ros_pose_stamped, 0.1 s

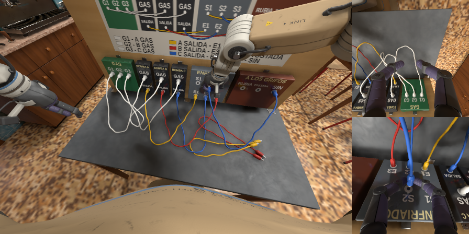R 549 -168 172, 45 -5 -89, 11 99 0, 11, tips 0 -14 146, 0 14 146. L 340 363 241, 21 -4 -98, 17 99 0, 27, tips 0 22 146, 0 -22 146. Base. Head 0 54. Camera 93 2 568, 58 0 -81, 0 -100 0
right_pose: {position: {x: 0.5487, y: -0.1682, z: 0.1722}, orientation: {x: 0.053, y: 0.971, z: -0.011, w: 0.235}}
right_gripper: {position: 0.0107}
right_thumb: {thumb_x: 0.0000, thumb_y: -0.0137, thumb_z: 0.1457}
right_index: {index_x: 0.0000, index_y: 0.0136, index_z: 0.1460}
left_pose: {position: {x: 0.3398, y: 0.3631, z: 0.2407}, orientation: {x: 0.085, y: 0.991, z: -0.011, w: 0.106}}
left_gripper: {position: 0.0268}
left_thumb: {thumb_x: 0.0000, thumb_y: 0.0218, thumb_z: 0.1459}
left_index: {index_x: 0.0000, index_y: -0.0215, index_z: 0.1463}
base: {forward: 0.0000, left: 0.0000, turn_left: 0.000}
head: {pan: -0.001, tilt: 0.944}

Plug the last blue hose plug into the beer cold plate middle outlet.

right_pose: {position: {x: 0.5514, y: -0.1691, z: 0.1726}, orientation: {x: 0.055, y: 0.970, z: -0.011, w: 0.236}}
right_gripper: {position: 0.0000}
right_thumb: {thumb_x: 0.0000, thumb_y: -0.0009, thumb_z: 0.1402}
right_index: {index_x: 0.0000, index_y: -0.0065, index_z: 0.1368}
left_pose: {position: {x: 0.3397, y: 0.3631, z: 0.2407}, orientation: {x: 0.085, y: 0.991, z: -0.011, w: 0.105}}
left_gripper: {position: 0.0270}
left_thumb: {thumb_x: 0.0000, thumb_y: 0.0220, thumb_z: 0.1460}
left_index: {index_x: 0.0000, index_y: -0.0218, index_z: 0.1465}
head: {pan: -0.002, tilt: 0.942}
